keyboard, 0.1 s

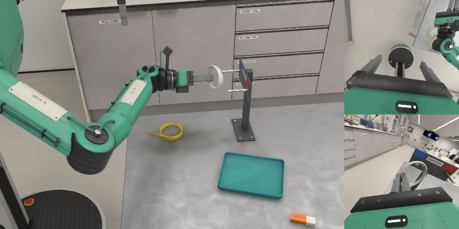R 89 653 1087, 96 16 24, 29 -51 -81, 4. L -188 473 1220, 0 100 0, 16 0 -99, 110. Camera 1698, -3 59 81, 100 5 0

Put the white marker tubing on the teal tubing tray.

R> a6 f3 s11 k2 q1 j3 z2
